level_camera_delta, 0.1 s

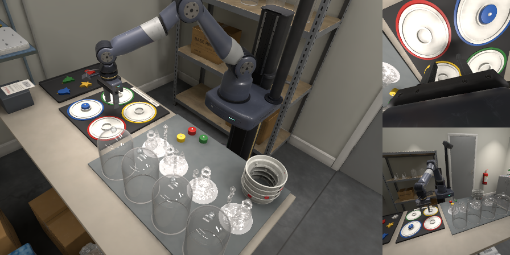R -276 673 910, -1 100 1, -72 -1 69, 50. Base. Camera 763, 5 65 76, 100 -8 0

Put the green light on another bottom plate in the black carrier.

R562501481500500499500 B500500500
